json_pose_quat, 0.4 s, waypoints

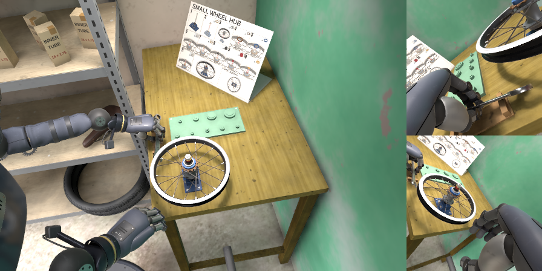R 343 31 192, 18 19 -97, 69 68 26, 40, tips 15 20 124, 21 75 125, 4 74 126, -12 75 122, -27 77 109. L 382 440 23, 37 1 -93, -93 -2 -37, 0, tips 15 -43 123, 23 -53 125, 6 -53 124, -10 -43 56, -22 -42 51. Base. Camera 475 -289 897, 6 63 -77, 98 -17 -6
{"right": {"position": [0.343, 0.031, 0.192], "rotation": [0.049, 0.381, 0.915, 0.122], "gripper": 0.040, "thumb": [0.015, 0.020, 0.124], "index": [0.021, 0.075, 0.125], "middle": [0.004, 0.074, 0.126], "ring": [-0.012, 0.075, 0.122], "little": [-0.027, 0.077, 0.109]}, "left": {"position": [0.382, 0.440, 0.023], "rotation": [0.136, -0.702, 0.687, -0.134], "gripper": 0.000, "thumb": [0.015, -0.043, 0.123], "index": [0.023, -0.053, 0.125], "middle": [0.006, -0.053, 0.124], "ring": [-0.010, -0.043, 0.056], "little": [-0.022, -0.042, 0.051]}, "base": [0.000, 0.000, 0.000]}

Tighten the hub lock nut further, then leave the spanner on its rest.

{"right": {"position": [0.344, 0.031, 0.192], "rotation": [0.051, 0.378, 0.916, 0.122], "thumb": [0.015, 0.019, 0.124], "middle": [0.004, 0.074, 0.125], "ring": [-0.012, 0.074, 0.121]}, "left": {"position": [0.382, 0.442, 0.021], "rotation": [0.063, -0.712, 0.697, -0.058], "thumb": [0.017, -0.049, 0.121], "index": [0.023, -0.050, 0.123], "middle": [0.006, -0.051, 0.123], "ring": [-0.011, -0.042, 0.056]}}
